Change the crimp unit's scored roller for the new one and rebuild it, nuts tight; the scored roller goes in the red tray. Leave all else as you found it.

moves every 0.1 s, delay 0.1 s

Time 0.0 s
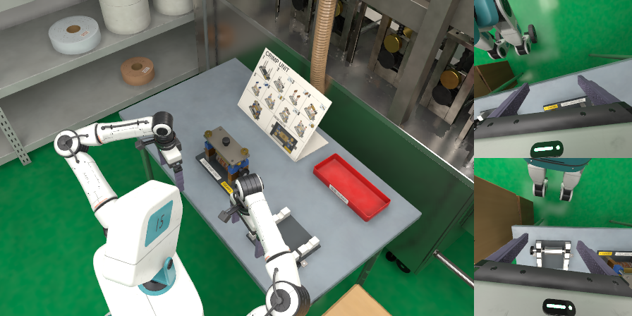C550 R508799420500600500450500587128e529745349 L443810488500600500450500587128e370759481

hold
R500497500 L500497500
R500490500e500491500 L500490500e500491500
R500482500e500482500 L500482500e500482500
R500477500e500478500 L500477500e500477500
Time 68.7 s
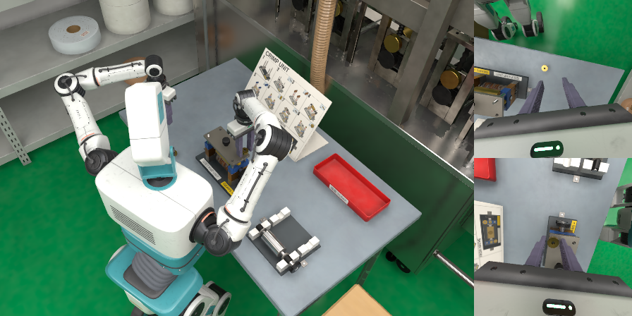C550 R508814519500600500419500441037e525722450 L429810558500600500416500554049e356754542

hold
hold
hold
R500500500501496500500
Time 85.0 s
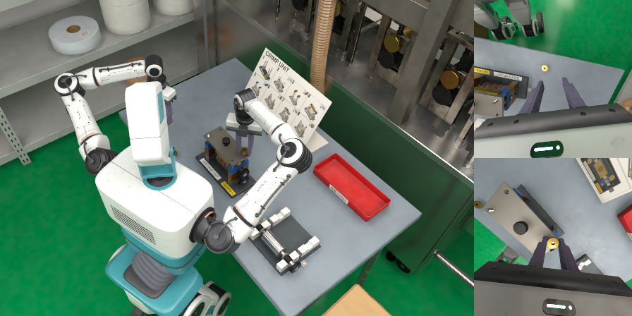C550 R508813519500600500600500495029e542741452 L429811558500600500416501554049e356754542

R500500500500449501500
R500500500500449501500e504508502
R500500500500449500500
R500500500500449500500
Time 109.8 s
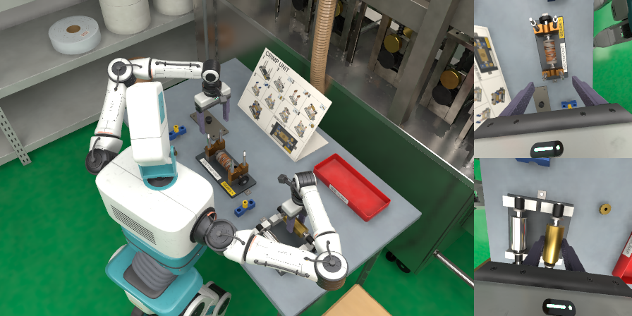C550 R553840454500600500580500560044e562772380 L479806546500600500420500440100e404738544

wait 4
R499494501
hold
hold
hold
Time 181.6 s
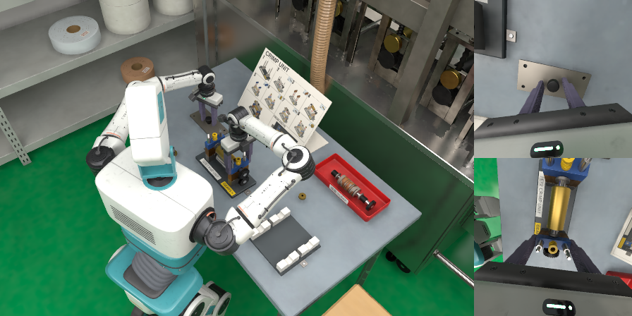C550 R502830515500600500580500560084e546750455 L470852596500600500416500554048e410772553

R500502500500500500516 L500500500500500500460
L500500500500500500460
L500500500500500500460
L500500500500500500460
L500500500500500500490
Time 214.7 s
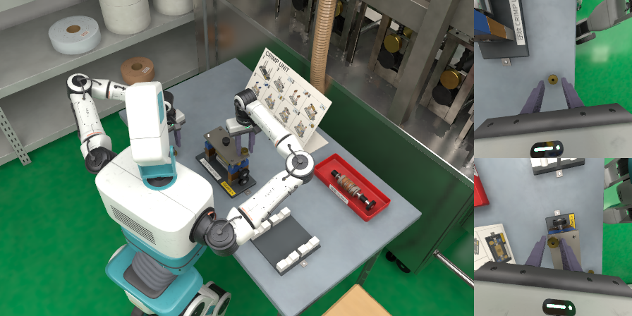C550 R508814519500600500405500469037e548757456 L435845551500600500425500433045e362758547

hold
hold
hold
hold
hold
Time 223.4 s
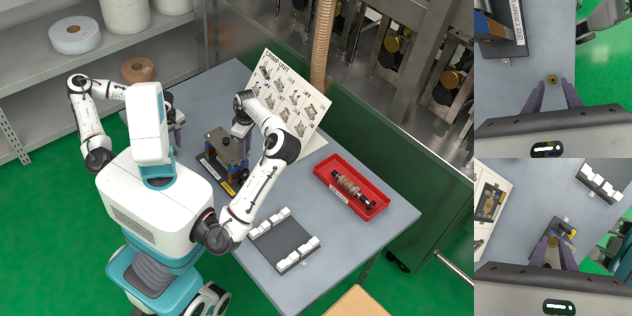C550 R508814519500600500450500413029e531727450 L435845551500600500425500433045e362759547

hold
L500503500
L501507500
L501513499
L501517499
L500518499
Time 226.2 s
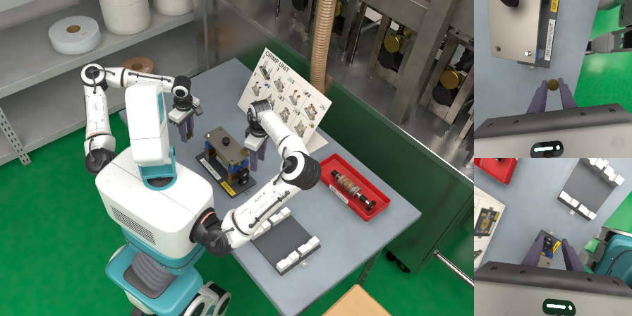C550 R521804492500600501450501413046e544723421 L455820546500600500445500417029e380746548

R512499476 L523469495500491500500
R507499487 L518477497500494500500
R502500495 L512485498500496500500
L512489497500496500500
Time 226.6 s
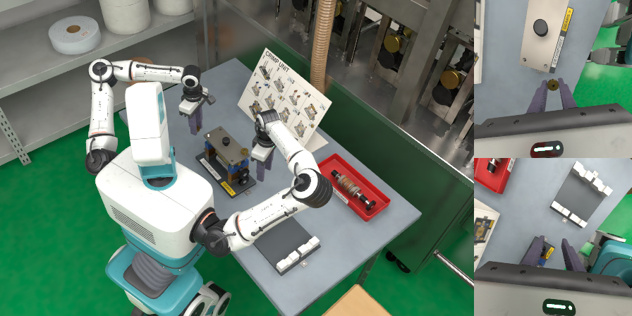C550 R525804485500600501450501413046e547725414 L463809544500600500454499411029e388741546

R500500500 L518490496501495500500
L523492495501495500500
L522496495500496499500
L516503497500497499500
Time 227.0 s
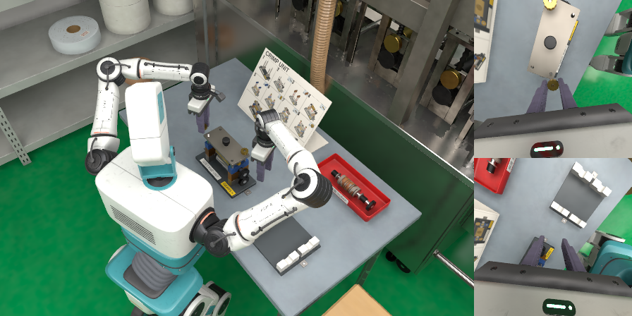C550 R525804485500600500450500413046e547725414 L472806542500600500460500408029e397738545

L507510499e507500500
L502511500500499500500e502501500
L500506500
hold
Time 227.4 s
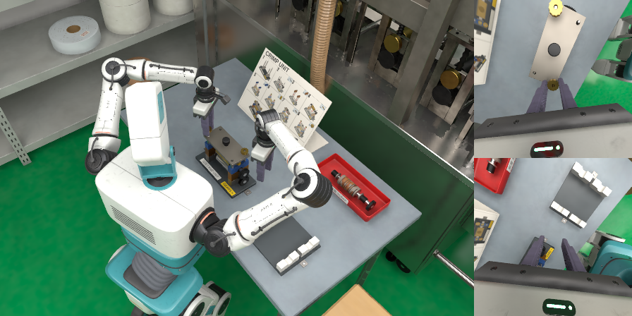C550 R525804485500600500450500413046e547725414 L474809542500600500462500408029e399739545

hold
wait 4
R500501500
hold
hold
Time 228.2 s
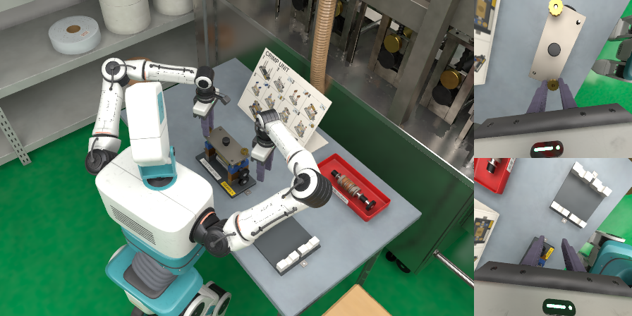C550 R525804485500600500450500413046e547725414 L474809542500600500462500408029e399739545

hold
L500502500
L500504500
L500506500
L500506499
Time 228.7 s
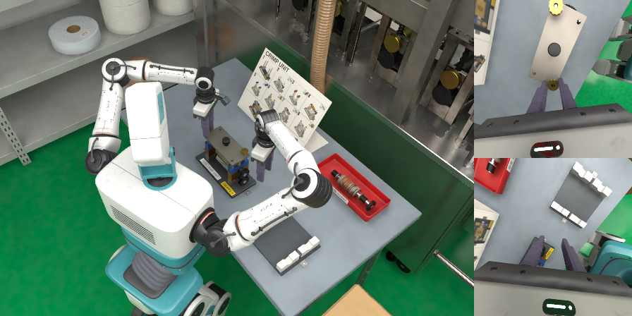C550 R525804485500600500450500413046e547725414 L474811542500600500462500408029e399739545

L500504499
hold
hold
L500503500
L500506500500504500500
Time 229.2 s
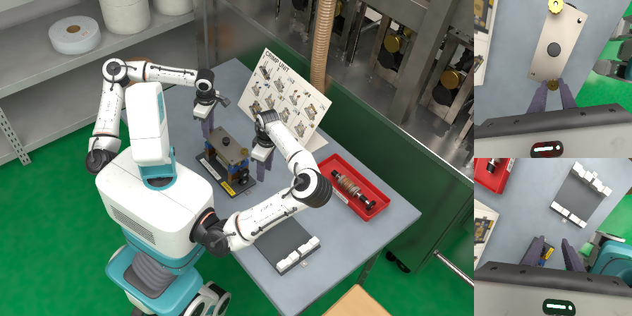C550 R525804485500600500450500413046e547725414 L474812542500600500462500408029e399740545

L500505500500523500500
L500502500500544500500e500508505
L500501500500554500500
L500501500500556500500
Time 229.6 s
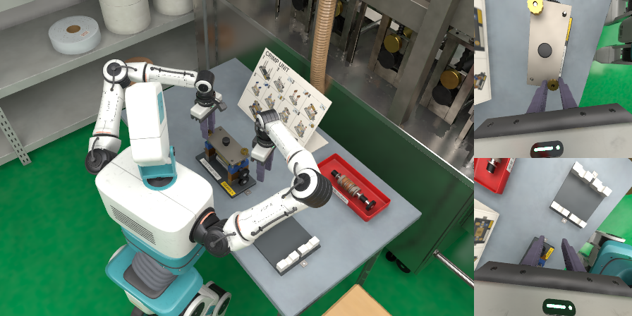C550 R525804485500600500450500413046e547725415 L474814542500600500426500433029e399743547

L500501500500556500500e501510504
L500501500500556500500
L501501501500556500500
L501501501500556501500e502509504
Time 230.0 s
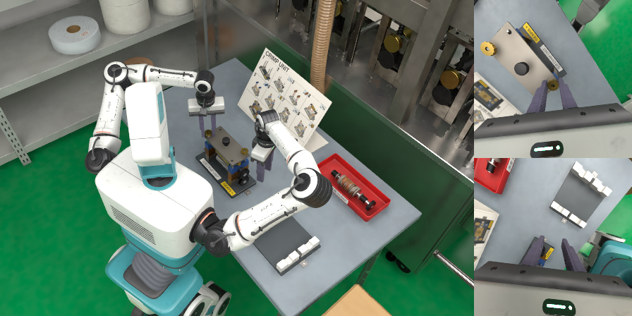C550 R525804485500600500450500413046e547725414 L473814542500600500401500510029e399748549

L501501501500555500500
L501501501500555500500
L501500500501556500500e502507502
L501500500501556500500
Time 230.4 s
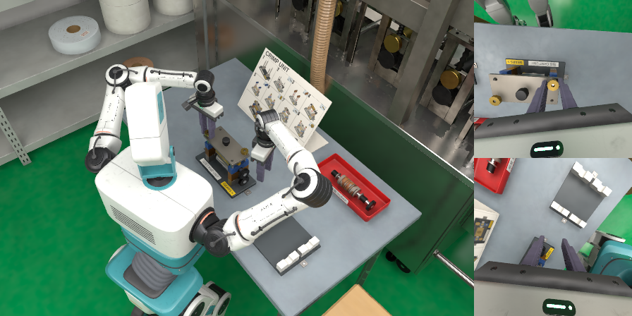C550 R524804485500600500450500413046e547725414 L473814542500600500440500580029e399752551

L502500500500556500500
L502500500500556500500e502507502
L502500500501556500500
L502500500500556500500
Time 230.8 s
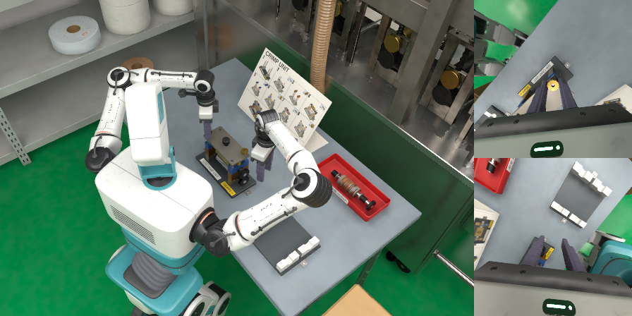C550 R524804485500600500450500413046e547725414 L473814542500600500520500598029e400755552

L502500500500556500500e501507502
L502500499500556500500
L502500499500556500500e501505501
L501500499500556500500
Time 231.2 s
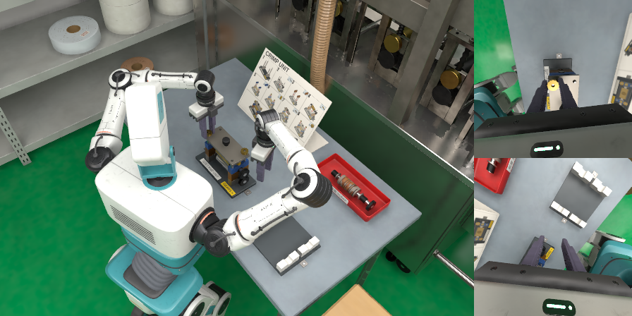C550 R524804485500600500450500413046e547725414 L473814542499600500586500551029e400758552

L501500499500556500500
L501500499500556500500e501505501
L501500499500556500500
L501500499500556500500
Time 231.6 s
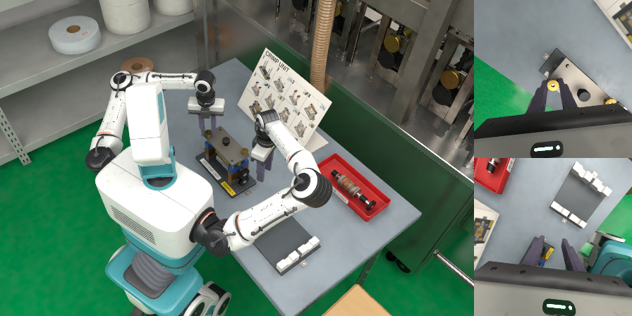C550 R525804485500600500450500413046e547726414 L473814542500600500596500470029e401761553

L501500499500556500500e502505501
L500500499500556501500
L500500499500556501500
L500500499500552501500e502502500
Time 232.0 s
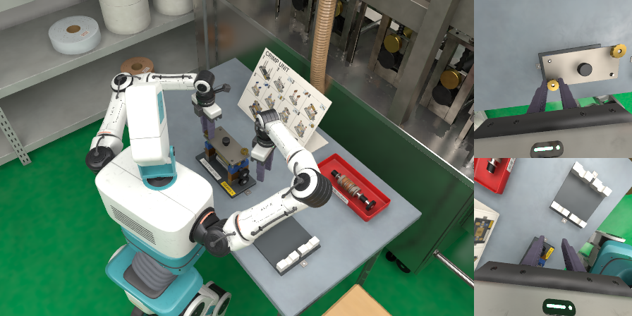C550 R525804485500600500450500413046e547725414 L474814542500600500542500409029e401764554

L500500500500533500500
hold
hold
hold
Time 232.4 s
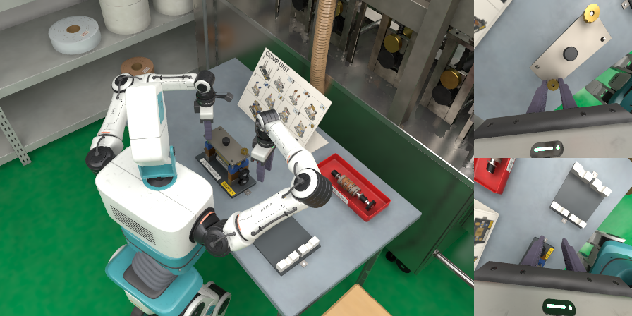C550 R525804485500600500450500413046e547725414 L474814542500600500504500400029e401764553

L500500500500500500510
L500500500500500500508
hold
hold
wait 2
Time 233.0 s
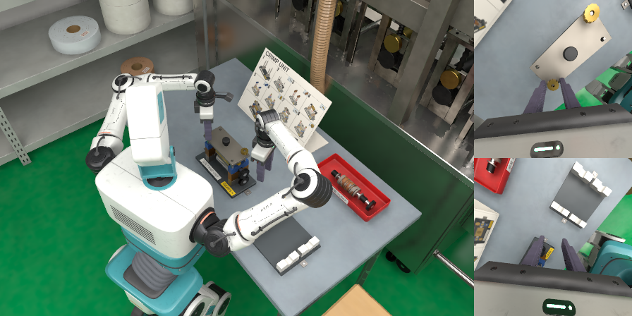C550 R525804485500600500450500413046e547725414 L474814542500600500504500400037e401764553

L500500500500488500500
L500500500500465500500
L500500500500449500500
L500500500500445500500e499494499
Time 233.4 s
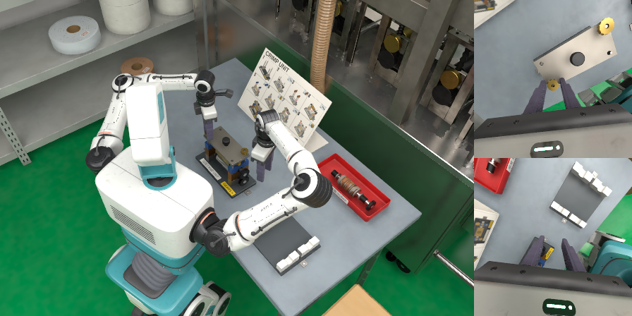C550 R525804485500600500450500413046e547725414 L474814542500600500546500411037e401763553

L500500500500445500500
L500499500500444500500
L500500500500444500500e498494499
L500500500500444500500
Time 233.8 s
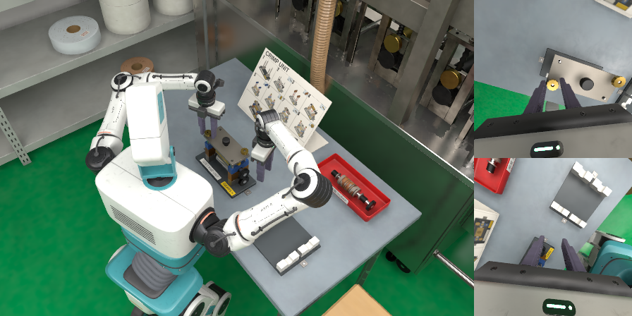C550 R525804485500600500450500413046e547725414 L474814542500600500597500475037e401761553

L500500500500444500500e499491498
L500500500500444500500
L500500500500444500500
L500500500500445500500
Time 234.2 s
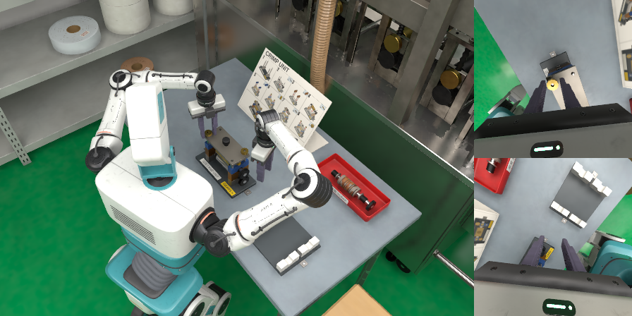C550 R525804485500600500450500413046e547725414 L474814542500600500583500555037e400758552

L500500500500445500500e498492498
L500500500500444500500
L500500500500444500500
L500500500500444500500e499490497
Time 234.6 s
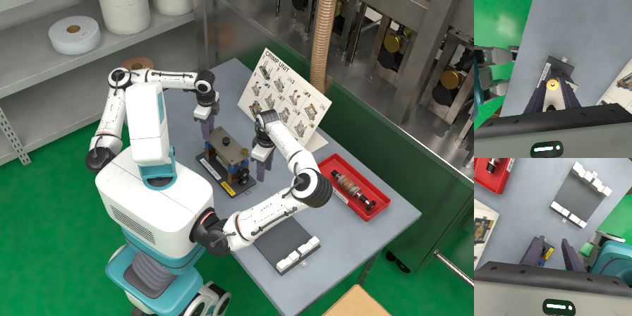C550 R525804485500600500450500413046e547725414 L474814542500600500516500599037e400755552

L500500500500444500500
L500499500500445500500
L500500500500445500500
L500500500500444500500e498491497
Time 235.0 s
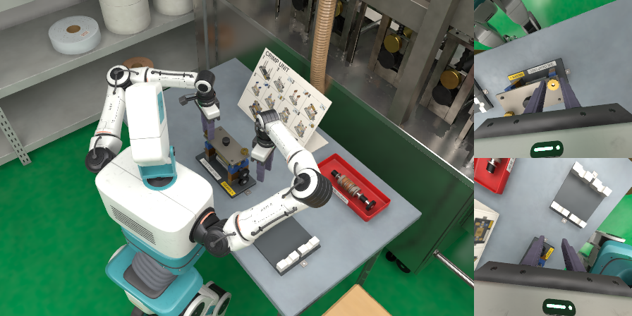C550 R525804485500600500450500413046e547725414 L474814542500600500437500578037e399752551

L500500499500444499500
L500500499500444500500
L500500500500444500500e499490496
L500500501500444500500
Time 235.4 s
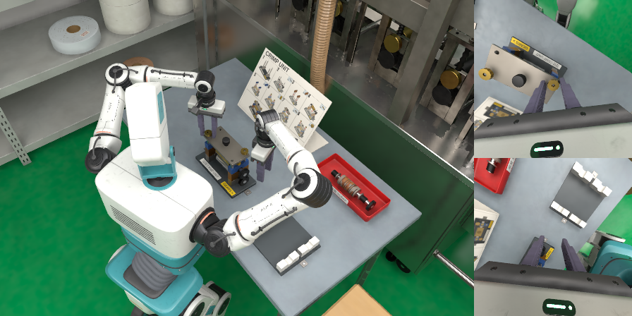C550 R525804485500600500450500413046e547725414 L474814542500600500400500505037e399747549

L500500500500445500500
L500500500500445499500e499489495
L500500500500444499500
L500500500500444500500
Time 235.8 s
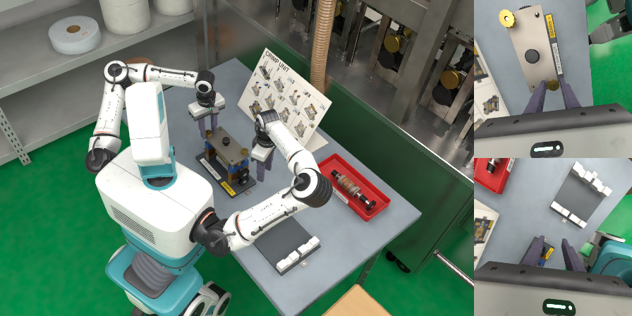C550 R525804485500600500450500413046e547725414 L474814542500600500429500430037e399743547

L500500500500457500500e500491495
L500500500500479500500
hold
hold
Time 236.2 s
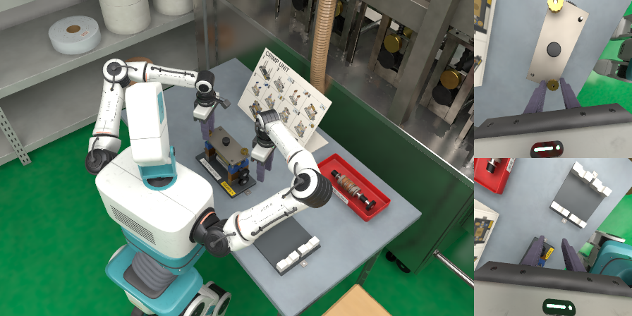C550 R525804485500600500450500413046e547725414 L474814542500600500462500408037e399741546

L500500500500500500463
hold
hold
hold
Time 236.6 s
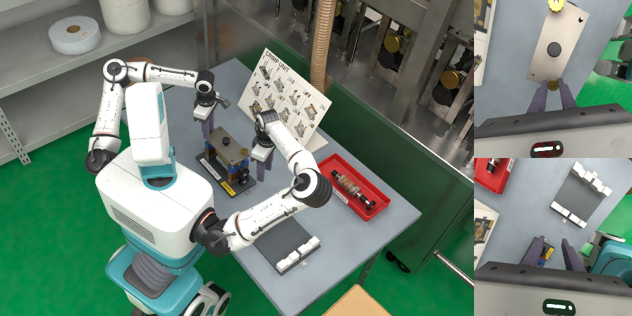C550 R525804485500600500450500413046e547725414 L474814542500600500462500408028e399741546

L500500500500513500500
L500500500500535500500
L500500500500550500500e499509505
L500500500500555500500
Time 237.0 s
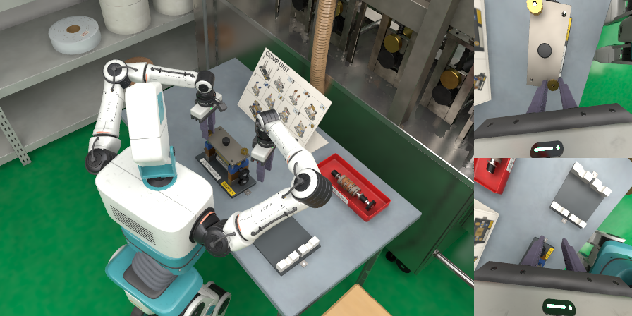C550 R525804485500600500450500413046e547725414 L474814542500600500426500433028e399743547

L500500501500556500500
L500500501500556500500e500509504
L500500501500556500500
L501500501500556500500
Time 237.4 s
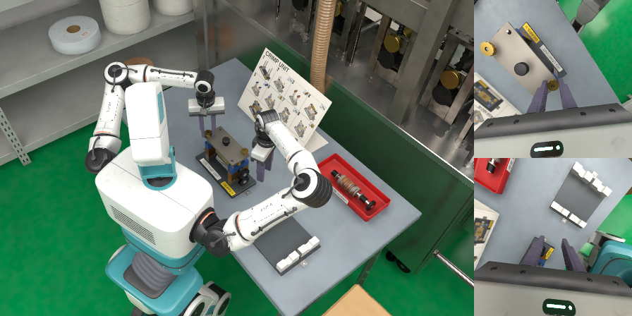C550 R525804485500600500450500413046e547725414 L473814541500600500401500510028e399748549

L501500501500555500500e501508503
L501500501500555500500
L501500501500556500500
L502499501500556500500e502506502
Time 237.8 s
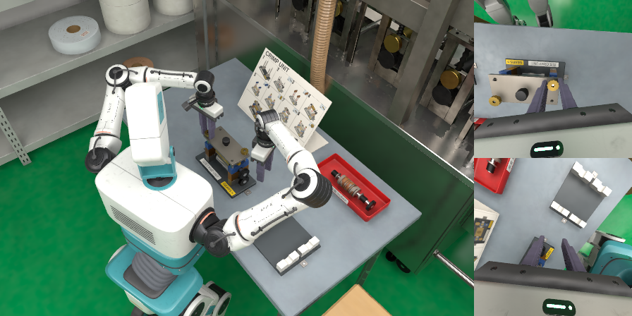C550 R524804485500600500450500413046e547725414 L473814542500600500441500580028e399752551

L502499500500556500500
L502499500501556500500
L502499500500556500500
L502499500500556500500e501504501
